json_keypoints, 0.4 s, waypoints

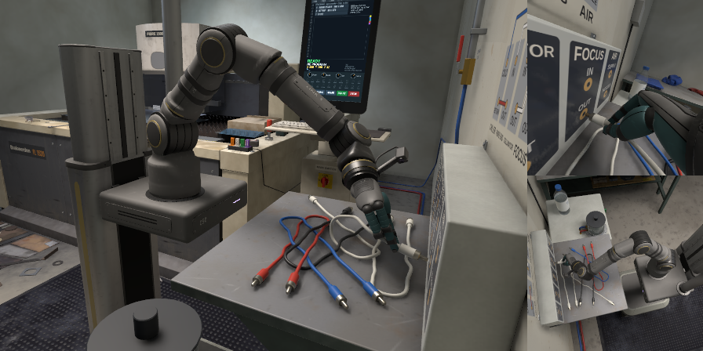R 607 -135 66, 54 -16 -83, -1 -98 19, 0, tips 14 32 105, 13 47 106, 6 37 55. Base. Camera 633 -671 318, -41 87 -28, 90 44 3
{"arm": {"points": [542.9, -115.9, 165.1, 607.4, -125.7, 63.9, 607.1, -145.3, 67.6], "thumb": [13.7, 32.1, 105.0], "index": [13.3, 47.5, 106.3], "middle": [5.6, 37.3, 55.1]}, "base": [0.0, 0.0, 0.000]}

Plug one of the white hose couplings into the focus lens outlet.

{"arm": {"points": [548.0, -114.9, 166.3, 612.5, -124.7, 65.1, 612.2, -144.3, 68.8], "thumb": [13.2, 41.3, 102.2], "index": [14.7, 38.2, 103.3], "middle": [5.7, 37.3, 55.2]}, "base": [-0.1, 0.1, 0.000]}
